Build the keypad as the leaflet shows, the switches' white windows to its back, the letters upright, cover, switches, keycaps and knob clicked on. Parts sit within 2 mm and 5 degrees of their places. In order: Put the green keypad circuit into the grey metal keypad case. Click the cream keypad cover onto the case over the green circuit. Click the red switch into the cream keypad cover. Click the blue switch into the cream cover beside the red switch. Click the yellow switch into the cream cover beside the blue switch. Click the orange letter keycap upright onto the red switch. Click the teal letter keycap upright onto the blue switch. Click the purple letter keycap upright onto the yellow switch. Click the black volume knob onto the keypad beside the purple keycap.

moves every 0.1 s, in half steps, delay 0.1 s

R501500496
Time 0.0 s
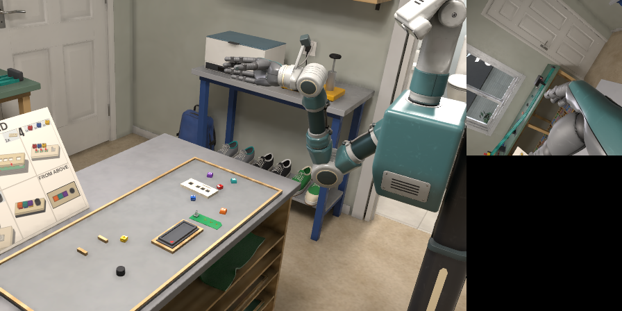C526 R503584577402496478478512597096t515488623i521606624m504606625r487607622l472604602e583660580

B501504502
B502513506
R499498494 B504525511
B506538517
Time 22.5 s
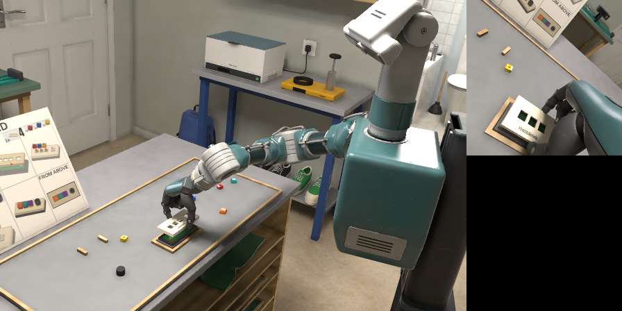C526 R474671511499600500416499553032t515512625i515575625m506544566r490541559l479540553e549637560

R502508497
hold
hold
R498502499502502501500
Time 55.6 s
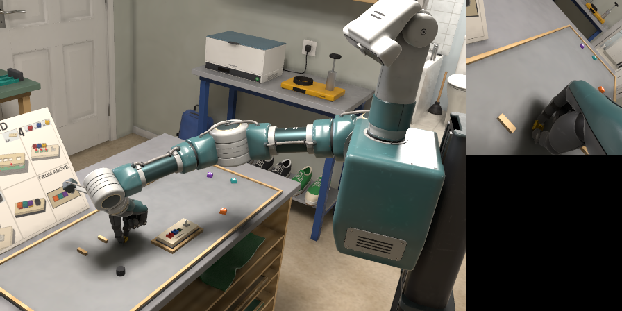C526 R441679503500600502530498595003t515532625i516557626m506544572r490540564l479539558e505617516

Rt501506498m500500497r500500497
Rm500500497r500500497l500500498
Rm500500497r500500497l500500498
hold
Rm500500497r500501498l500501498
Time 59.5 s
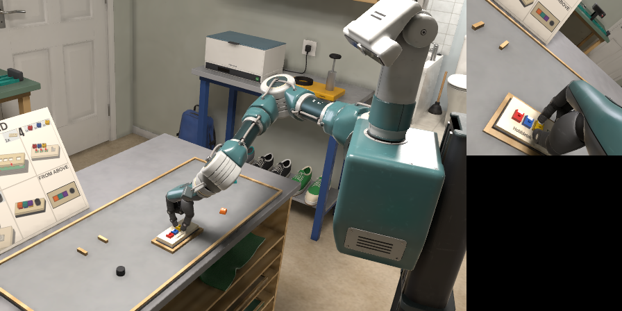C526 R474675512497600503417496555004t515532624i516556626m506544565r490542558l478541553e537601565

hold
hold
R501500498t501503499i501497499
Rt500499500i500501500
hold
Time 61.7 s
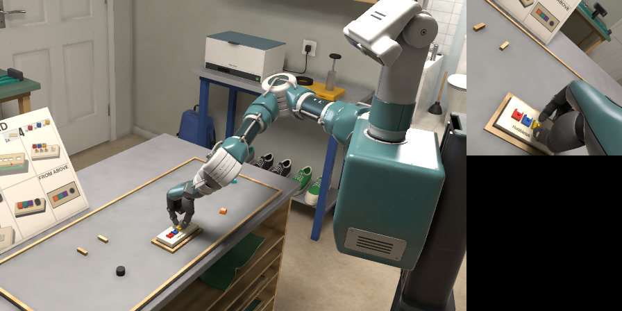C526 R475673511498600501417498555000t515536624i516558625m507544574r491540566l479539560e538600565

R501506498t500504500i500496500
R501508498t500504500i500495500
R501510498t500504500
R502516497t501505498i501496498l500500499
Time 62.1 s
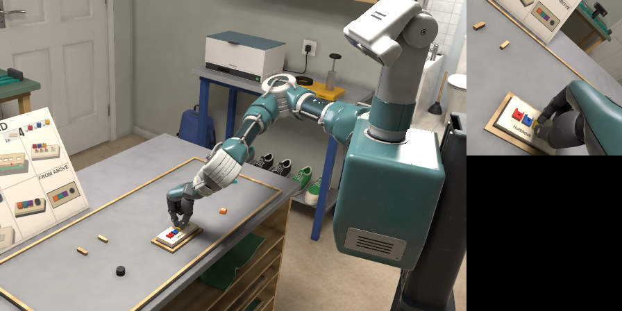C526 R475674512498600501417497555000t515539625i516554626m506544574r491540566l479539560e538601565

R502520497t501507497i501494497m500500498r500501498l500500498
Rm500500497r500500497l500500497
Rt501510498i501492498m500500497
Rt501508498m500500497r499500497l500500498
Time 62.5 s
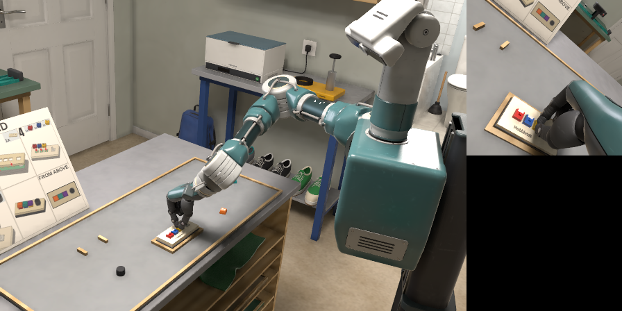C526 R475674511497600501417497555000t515541624i516553625m507544572r491540564l479539558e538601565

hold
R503516499t501506498i501494498
R503510499t500502499i500498499m500500501r501500501
R504500498500500500500t500499500i500501500l500500501
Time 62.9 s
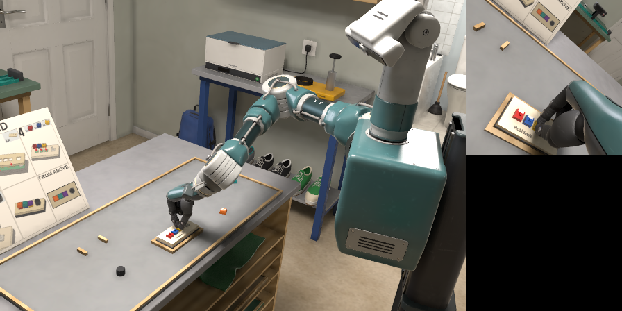C526 R475674511497600501417497555000t514540624i516552626m507544570r490540561l478539556e538601565

R504492498503500507500t500499500i500502500
R506484499504500515500t500498500i500502500e510496507
R510470500504498522500t500498500i499503500e520492514
R515462506505496525500t500494500i499506500m500500501r499500501l500500501e531492519
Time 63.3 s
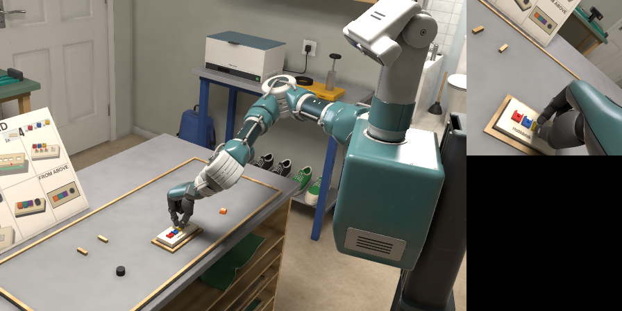C526 R475672512490599503417490555000t514539624i516554625m507544571r491540563l478539557e540600566

R527470521507494522500t501489500i499511500m500500502r499500502e547492528
R539480539509488516500t501485500i499515500l501500502
R555492558508482503500t500483500i499518500m500500502r500500502
R568500574507478493500t500486500i499515500
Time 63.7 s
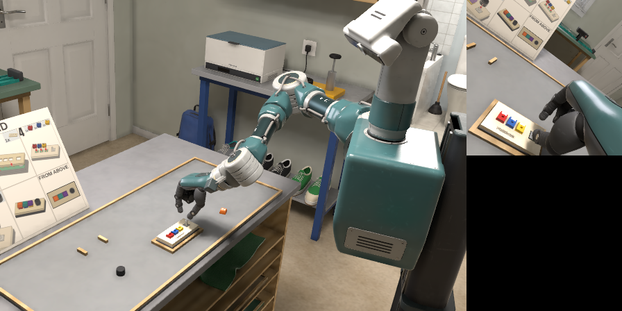C526 R480666516477597506416477550011t515528624i515565625m507544572r490540564l478539558e549599571

R574502583506476485500t500491500i500509500r500500501
R574502583504474481500
R565502572500478483500
R553502557499482487500
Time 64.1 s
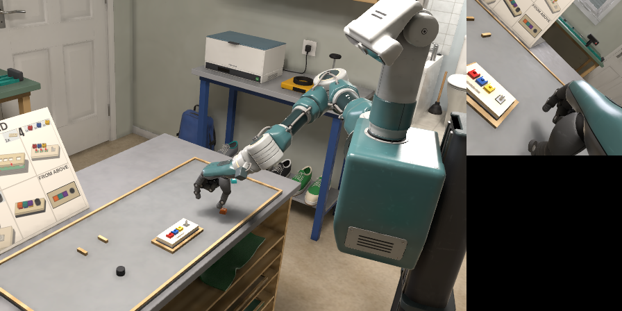C526 R497667536487599507406485532032t515515624i515579625m507544574r490540566l479539559e588597580

R537508538498488492500
R520512524497492493500
R508518510495496489500
R501518503494500488500
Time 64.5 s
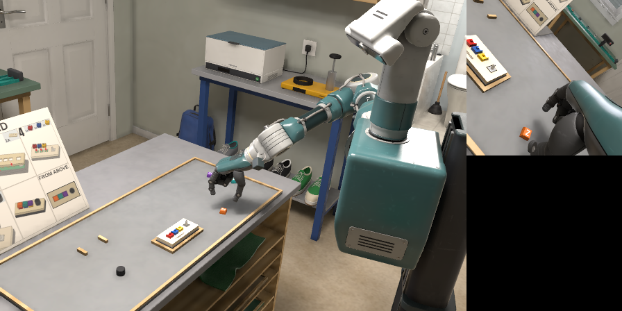C526 R504669544493600504403492524033t515514624i515579625m507544574r490540566l479539559e598597579

R499512497496500492500
hold
R502498497
hold
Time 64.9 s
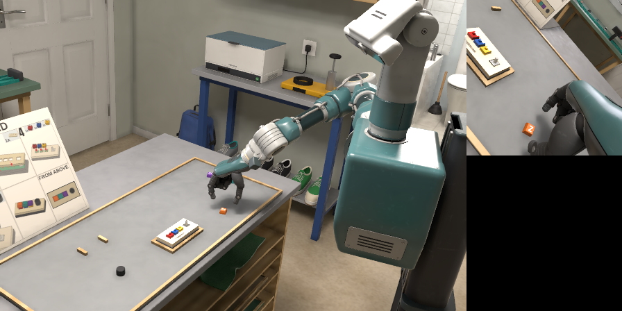C526 R504671544498600501403497524033t515514624i515579625m507544574r490540566l479539559e597597579

R501500498t500504500i500497500
R498506499t500506500i500495500
R498514499t500506500i500495500
R498522499498500499500t500505500i500495500
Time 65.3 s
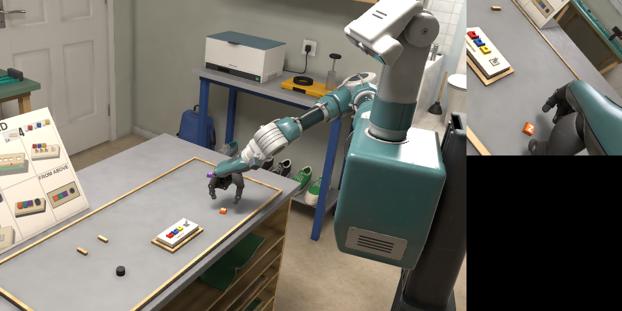C526 R504672544498600501403497524028t515517624i515577626m507544574r490540566l479539559e596597579

R500528500t500504500i500495500
R501528498t500504500i500495500
R501522498t500504500i500495500
R499516497t500504500i500495500
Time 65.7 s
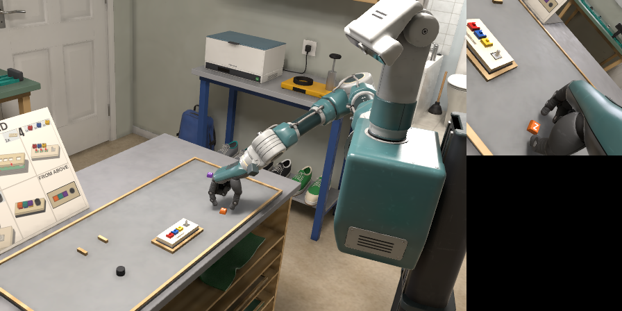C526 R503678544498600500403498524019t515523625i515570626m507544574r490540566l479539559e594598579

R499510497t500505500i500495500
Rt500505500i500494500
Rt500505500i500494500
Rt500505500i500494500
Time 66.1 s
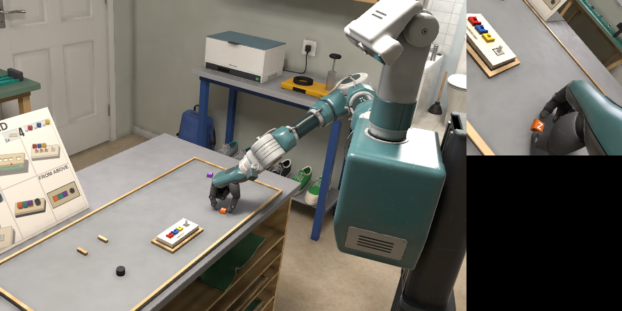C526 R503680544498600501403498524011t515528625i515565626m507544574r490540566l479539559e593599579

R502500497t500505500i501494500
Rt500505500i501494500
Rt500503499i501495499
R501500498t501507497i501491496m500500498r500500498l500500499
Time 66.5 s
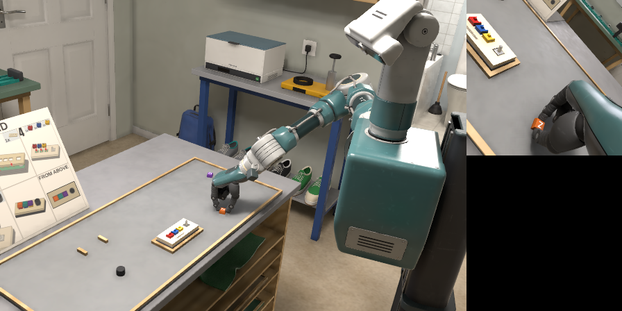C526 R503680544498600501403498524005t515532625i516560627m507544574r490540566l479539559e593599579

Rt501512496i502487495m500500497r500500497l500500497
Ri502489496m500500497
Rt501513496m500500497r500500497l501500497
R501498498m500500497r500500497
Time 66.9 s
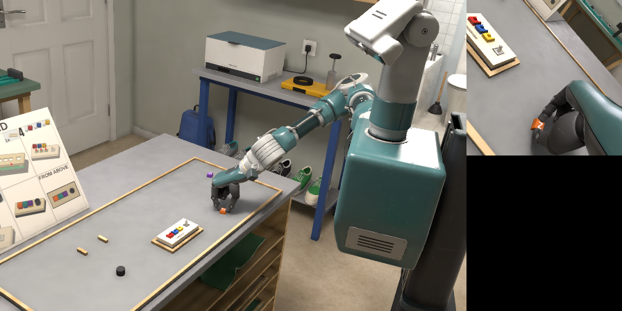C526 R503680544498600501403498524004t515532624i516558625m507544571r490540563l479539557e593599579

R501492498m500500497l501501498
R501482498i501489496m500500497r500500497l500500498
R501464496
R499452494500496500500m500500497r500501497l500500498
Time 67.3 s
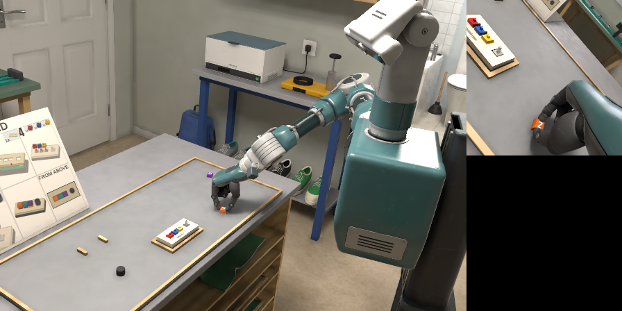C526 R503678545498600500403498524003t515533624i516559626m507544567r490540560l479540554e594598579

R494454488500482500500
R487462481500466500500t502511497i502488496m500500497l500501498
R477478467500444500500
R470490459500426500500m500501498r499501499l500501499
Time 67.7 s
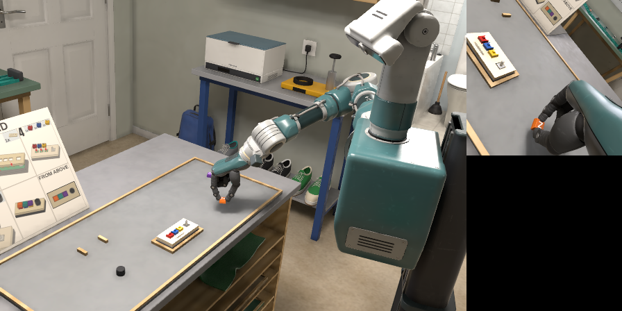C526 R502669543498600500401498511003t515533624i516559626m507544564r490541557l479540552e597597579

R468496458499420502500
R469496461499424502500
R470498462499428502500r500502499l500501500
R470498459500426500500
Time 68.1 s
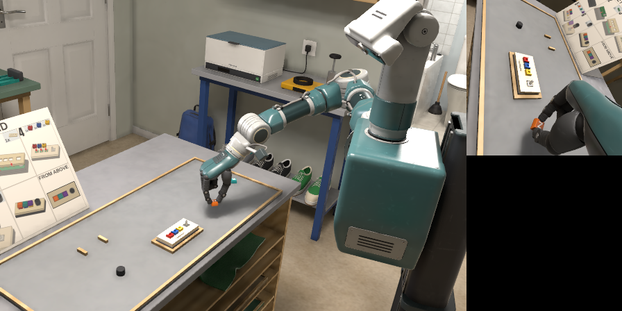C526 R494668534499600500412499452004t515533624i516558625m507545563r490542556l478541551e584595580

R470498459500422500500
R468498456497416501500
R467500450497408501500
R462498447499400502500
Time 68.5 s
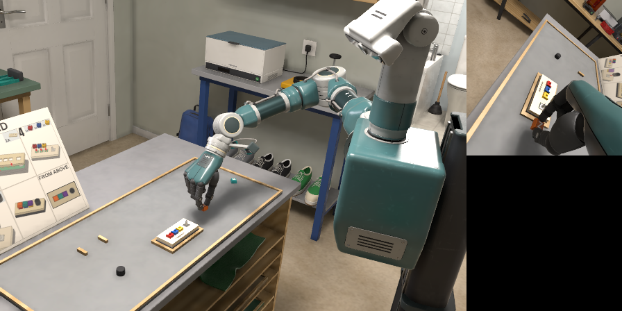C526 R487668525500600499454499411004t515533624i516558625m507545563r490543556l478542551e565597577

R460498445499398502500e377542456
R460498445500400500500e375536442
R462500447500400500500e375518428
R462498449500402500500e380506417
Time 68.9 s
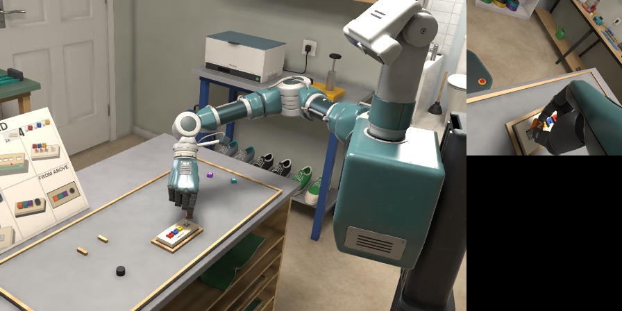C526 R480668515500600499518499402004t516533624i516558625m507545563r490543556l478542551e545602569

R465500452500408500500e394504411
R471500461502424501500e418498421
R481500472502444501500e441490437
R490504483502466501500
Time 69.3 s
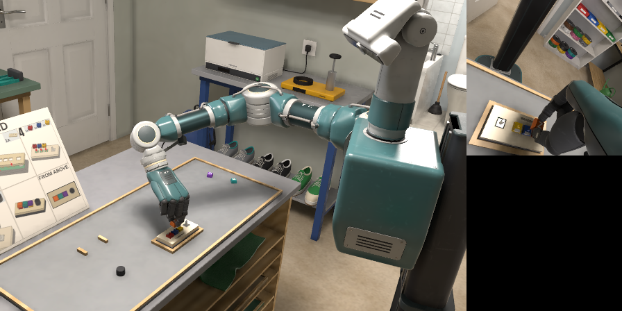C526 R471668505501600499578499437004t516533624i516558625m507545563r490543556l478542551e520602549

R496510492502486501500
R499512497
hold
R502502497500500500500
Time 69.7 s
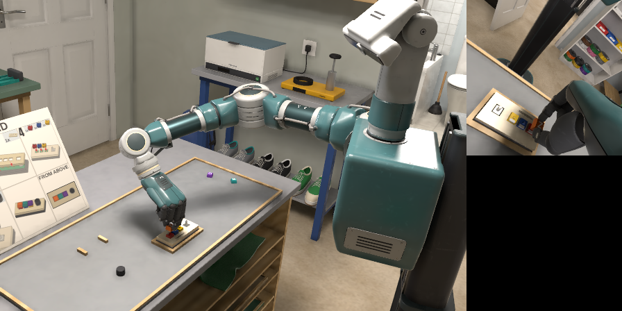C526 R470670504501600500584499446004t516533624i516558625m507545563r490543556l478542551e518603546

hold
hold
R501500498497498501500
R498504499
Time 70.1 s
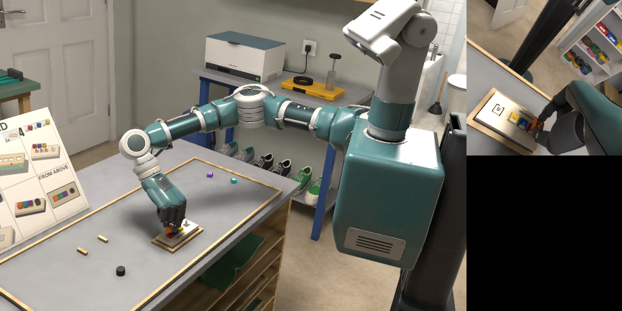C526 R470670503501600499584499446004t516533624i516558625m507545563r490543556l478542551e518603546

R500506500
R501508498
R501508498500500500500
R502506497
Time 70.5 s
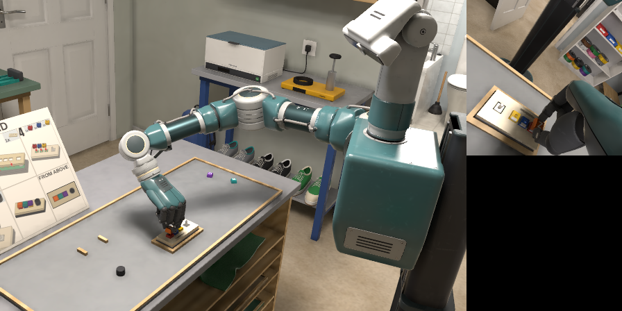C526 R470672504501600498584498447004t516533624i516558625m507545563r490543556l478542551e518604546

R502506497
R501506498
hold
hold
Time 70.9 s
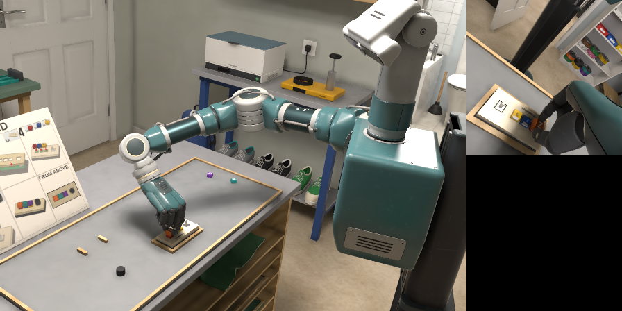C526 R470673504501600498584498447004t515533624i516558625m507545563r490543556l478542551e518605546

hold
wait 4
R502502497
hold
R501506498
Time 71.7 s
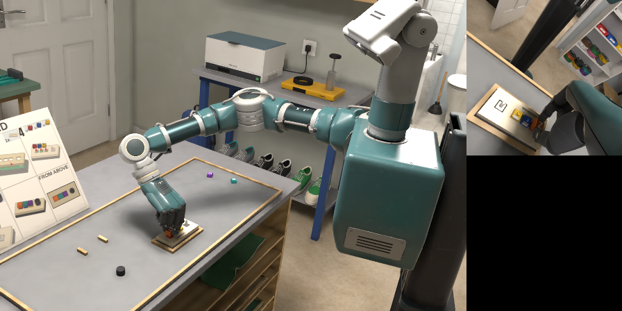C526 R470673504501600498584498447004t516533624i516558625m507545563r490543556l478542551e518605546

R501508498
R502512497
R501514498
hold
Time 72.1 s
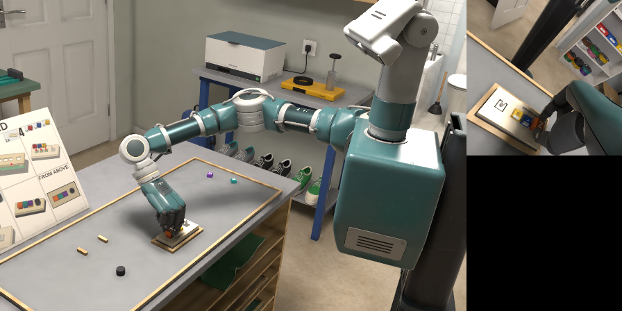C526 R470674503501600498584498446004t516533624i516558625m507545563r490543556l478542551e518606546

hold
R503508499t501509497i502491497
R503504499t500503499i500497499
R501500498t500499500i500501500
R502496497t500499500
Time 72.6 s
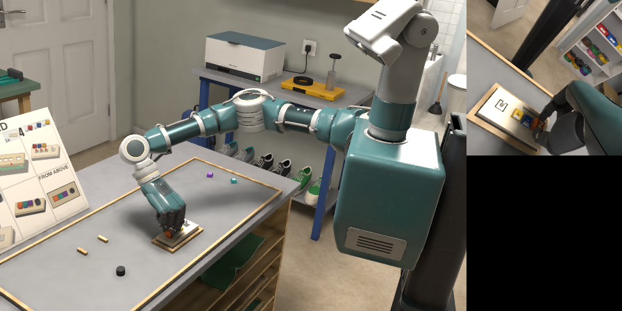C526 R470674504501600498584498447005t515532624i516559626m507545563r490543556l478542551e518606546

R504488498500500507500t500498500i500501500
R506480499501502516500t500498500i499502500e521476526
R511470508502508526500t500495500i499507500m500500502r500499501l500499501
R519466518503516531500t500490500i500512500m500497504r500499502l500500503
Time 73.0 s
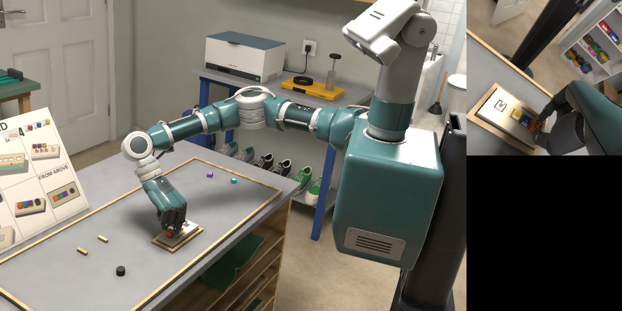C526 R470672504496600498584503446008t515530624i516561626m507545562r490543556l478542551e520603549

R531474543501534537500t500485500i500515500m500499504r500498506l500499504
R541482567496554541500i500513500m499499507r500499504l501498506
R551490591491574540500i500507500m499500506r500499507e667494599
R559494604486584534500m500500506l500500502e681496580
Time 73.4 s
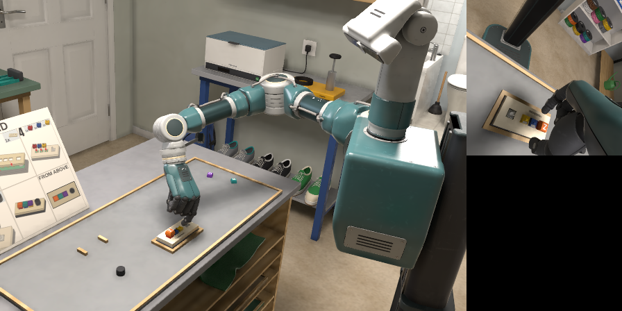C526 R476666516466594504559525423030t515516624i515578626m506543569r490541561l478540557e549598572

R560496610483588525500r500499503l500500502
R558496613479588517500m500500502r500500502
R555498614475588507500r500500501
R555502614473588501500l501499501
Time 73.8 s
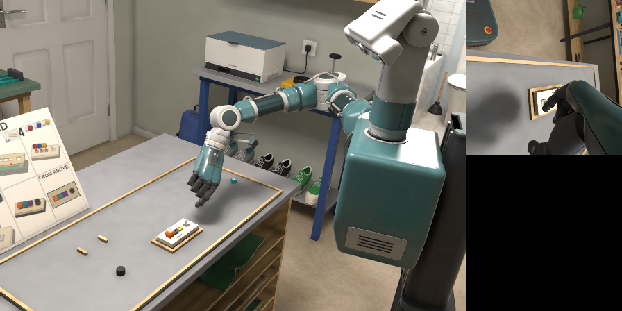C526 R487665537457589516503520402032t515514624i515579626m506544574r490540565l478540559e578599579

R552504614469588496500
R553504617469590493500
R553504617468592490500
R552506614468590487500
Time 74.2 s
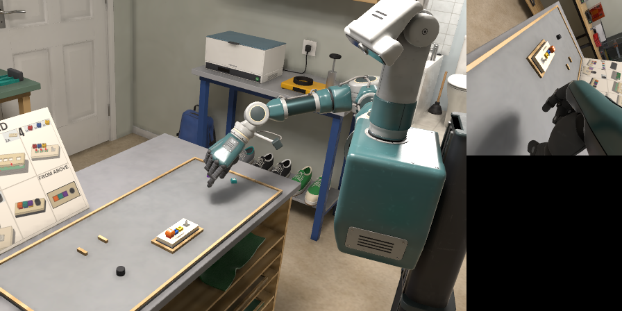C526 R498666563472594519442499419032t515514624i515579626m506543574r490540566l479539560e602599578

R548506606470582487500
R541506592475570487500
R529508564481552489500
R517514536485532490500
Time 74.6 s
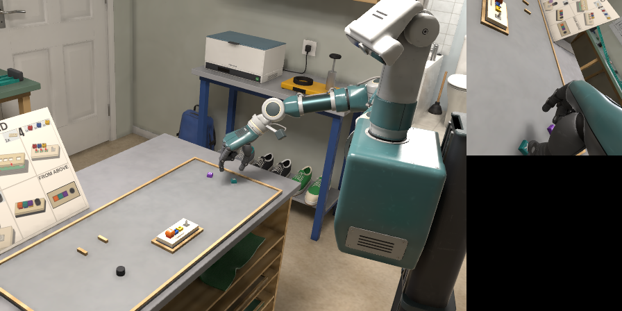C526 R510668588491599507404494473032t515514624i515579626m506543574r490540566l479539560e613597575

R507516515490514490500
R502516504493504493500
R501510498
hold
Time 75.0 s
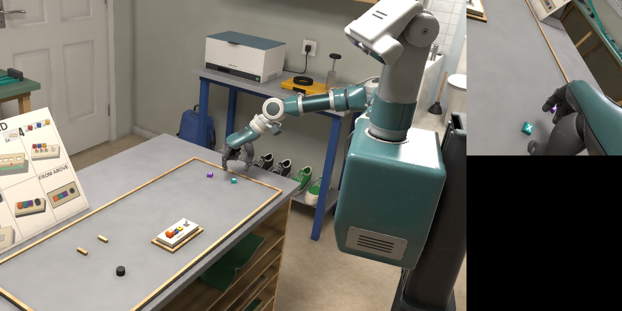C526 R512672591498600500401498483032t515514624i515579626m506543574r490540566l479539560e611598576

hold
R501498496
Rt500503500i500497499
R498506496t500505500i500495499
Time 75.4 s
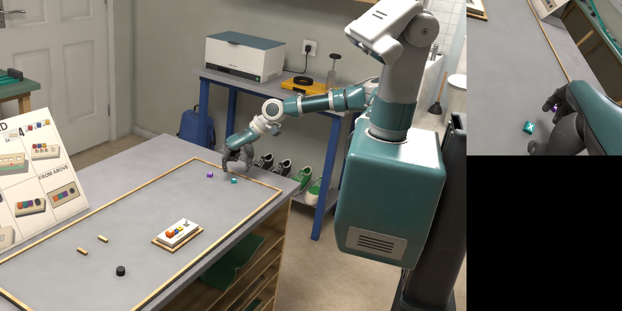C526 R512672591498600500401498483032t515514624i515579626m506543574r490540566l479539560e611598576

R496514495500498500500t500505500i500495500
R496522495t500504500i500496500
R498524496t500504500i500496500
R499524497i500496500
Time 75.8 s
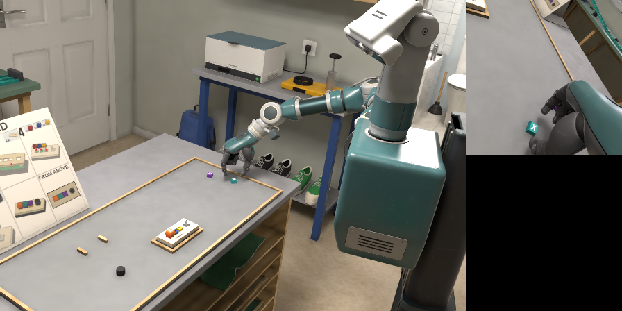C526 R511676591498600500402498482023t515520624i515573625m506543574r490540566l479539560e609598576

R499522497t500504500i500496500
R499516497t500504500i500496500
R502510497t500504500i500496500
R502504497t500504500i500496500
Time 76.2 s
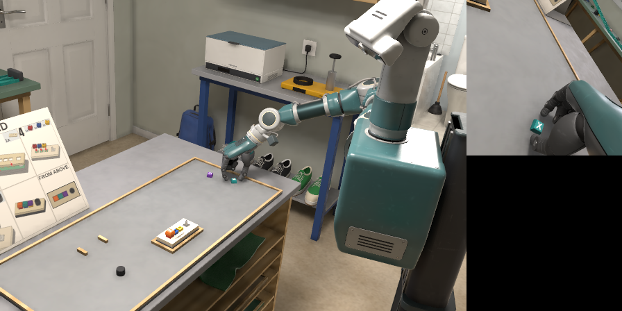C526 R511680591498600500402498482017t515524624i516569625m506543574r490540566l479539560e607599577

Rt500504500i500496500
Rt500504500i500496500
Rt500504500i500496500
Rt500504500i500496500
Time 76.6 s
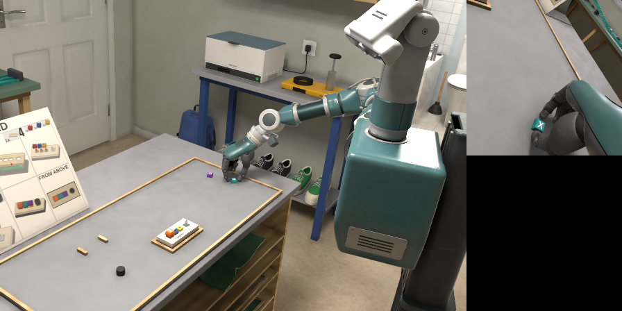C526 R511680591498600500402498482009t516529624i516563625m506543574r490540566l479539560e607599577

Rt499504500i500496500
Rt499504500i500495500
Rt500502500i500497500
Rt500504499i500496499l500500499
Rt501508497i501492497m500500497r500500497l500500498
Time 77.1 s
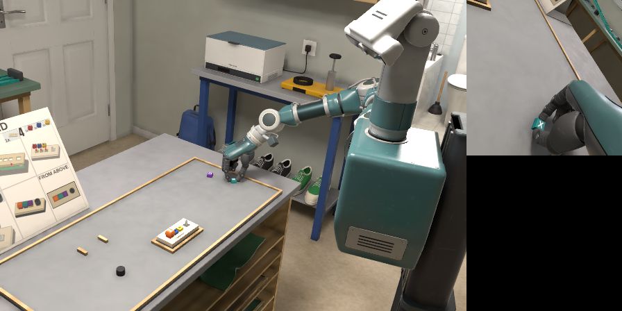C526 R511680591498600500402498482005t515532625i516560626m506543574r490540566l479539560e607599577

Rt501511496i502489496l501500497
R501490498m500500497r500500497
R501480496t501512497m500500497r500500497l501501497
R501464496m500500497r500500497
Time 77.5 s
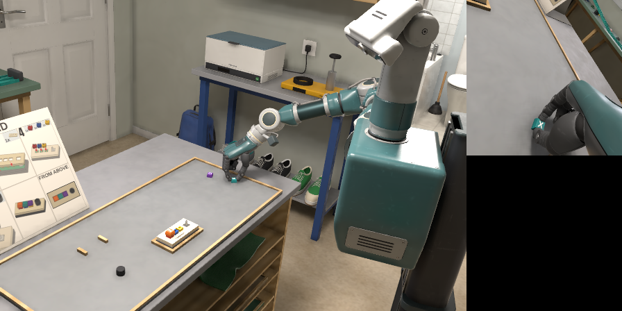C526 R511679591498600500402498482003t515533624i516559625m506544570r490540562l479539556e608599576

R498452492i501490497m500500497r500500497l500500498
R492450477501504498500m500500497r500500497l500500498
R482458456501510498500
R468474427500518500500i502489496m500500497r500501497l500501498
